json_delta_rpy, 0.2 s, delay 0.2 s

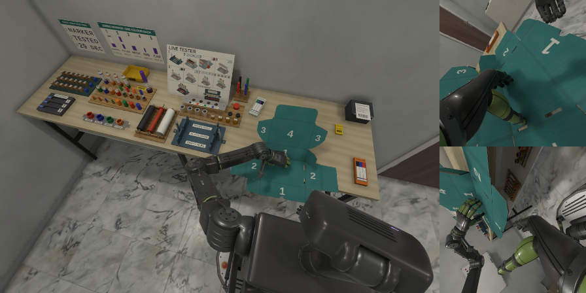R 243 -127 823, 10 94 34, 50 25 -83, 96, tips 15 -12 123, 22 106 124, 4 107 125, -12 107 121, -28 104 102. L 456 47 816, 27 -1 -96, -7 100 -3, 90, tips 14 7 124, 21 -99 125, 4 -98 125, -13 -99 122, -28 -98 106. Base. Camera -34 202 1783, 47 15 -87, 27 -96 -2

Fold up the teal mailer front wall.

{"right": {"position": {"x": 21.8, "y": 5.7, "z": 8.0}, "rotation": {"roll": 0.1, "pitch": 0.3, "yaw": 0.5}}, "left": {"position": {"x": 0.4, "y": 0.0, "z": -0.4}, "grip": 0.79, "thumb": {"thumb_x": 0.2, "thumb_y": -1.1, "thumb_z": 0.5}}}
